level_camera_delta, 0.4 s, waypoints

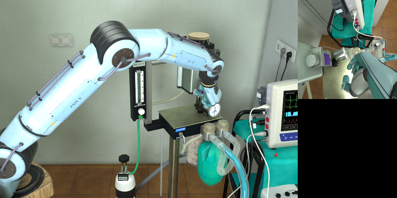R 208 510 1052, -45 67 60, 81 58 -4, 9, tips 17 30 107, 18 64 108, 6 43 75, -10 40 66, -22 39 60. Camera 1767, 0 44 90, 100 0 0

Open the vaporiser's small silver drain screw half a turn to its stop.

R535502539508476512501t500500500i500500500m500500500r500500501l500499500
